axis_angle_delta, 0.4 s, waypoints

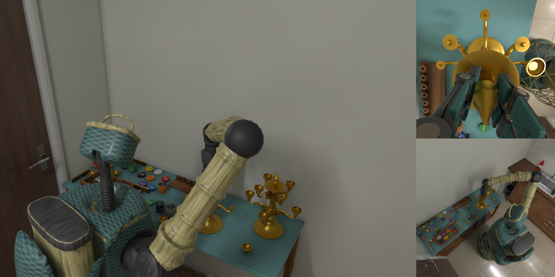R 572 -23 282, 0 0 -100, -100 -3 0, 26. Camera -463 -869 1174, 68 57 -46, 66 -75 4

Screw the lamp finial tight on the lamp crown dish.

position: 0.0 0.0 0.0; gripper: 3.7
